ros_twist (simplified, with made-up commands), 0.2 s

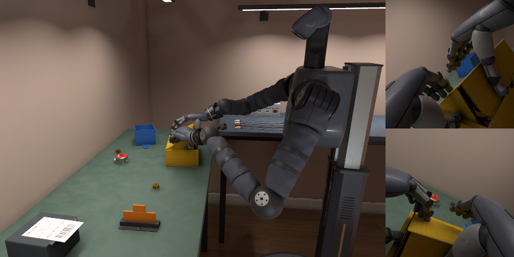R 550 -36 118, 39 25 -89, 91 5 41, 96, tips 15 -21 118, 21 104 125, 3 106 125, -13 107 122, -29 104 102. L 539 32 99, 37 -46 -81, -73 39 -56, 36, tips 17 -29 122, 21 -81 125, 4 -79 124, -13 -81 122, -28 -82 109. Base. Camera 244 1116 501, 22 -93 -28, -97 -23 0

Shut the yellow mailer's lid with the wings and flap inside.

right_twist: {linear: {x: -0.008, y: -0.002, z: 0.005}, angular: {x: 0.00, y: 0.00, z: 0.00}}
right_gripper: {position: 0.096}
right_thumb: {thumb_x: 0.000, thumb_y: 0.000, thumb_z: 0.000}
right_index: {index_x: 0.000, index_y: 0.000, index_z: 0.000}
right_middle: {middle_x: 0.000, middle_y: 0.000, middle_z: 0.000}
right_ring: {ring_x: 0.000, ring_y: 0.000, ring_z: 0.000}
right_little: {little_x: 0.000, little_y: 0.000, little_z: 0.000}
left_twist: {linear: {x: -0.011, y: -0.001, z: -0.018}, angular: {x: 0.43, y: 0.24, z: -0.32}}
left_gripper: {position: 0.036}
left_thumb: {thumb_x: 0.001, thumb_y: 0.012, thumb_z: 0.004}
left_index: {index_x: 0.000, index_y: 0.009, index_z: -0.002}
left_middle: {middle_x: 0.000, middle_y: 0.023, middle_z: 0.002}
left_ring: {ring_x: 0.000, ring_y: 0.033, ring_z: 0.000}
left_little: {little_x: 0.000, little_y: 0.035, little_z: 0.000}
cmd_vel: {linear: {x: 0.000, y: 0.000}, angular: {z: 0.00}}
